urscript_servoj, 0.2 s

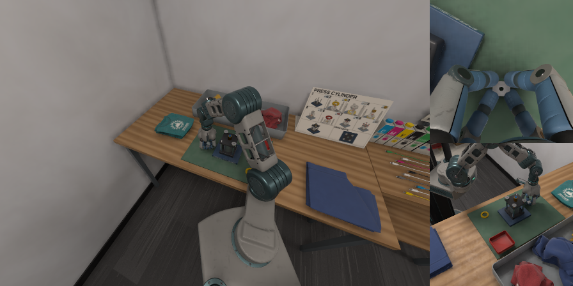R joints 27 -50 36 98 0 46 -18, 588 90 30, 0 0 -100, 75 66 0, 18, tips 0 -18 157, 19 0 156, 0 19 157, -19 0 157. Torso joints 585. Base. Camera 16 149 733, 64 -12 -76, -18 -98 0
servoj([0.4648, -0.8740, 0.6348, 1.7104, 0.0011, 0.7968, -0.3072])
rq_move(226)
set_thumb([0.000, -0.018, 0.157])
set_index([0.019, 0.000, 0.156])
set_middle([0.000, 0.019, 0.157])
set_ring([-0.019, 0.000, 0.157])
set_torso([0.585])
set_base([0.000, 0.000, 0.0000])

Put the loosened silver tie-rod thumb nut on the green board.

servoj([0.4663, -0.8742, 0.6418, 1.7145, -0.0002, 0.7839, -0.3084])
rq_move(250)
set_thumb([0.000, -0.009, 0.153])
set_index([0.008, -0.001, 0.151])
set_middle([0.000, 0.007, 0.151])
set_ring([-0.006, -0.001, 0.151])
set_base([0.000, 0.000, -0.0003])
